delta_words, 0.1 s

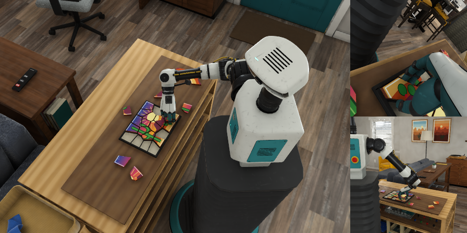R 4 1386 880, 1 99 -16, 4 -16 -99, 35, tips 15 16 125, 23 65 125, 6 68 125, -10 43 56, -22 42 51. Base. Camera 1428, 1 84 54, 100 -2 0

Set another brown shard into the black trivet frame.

R up 2 open 10t500495499i500511500m500509500r500500501l500500500 B500500500
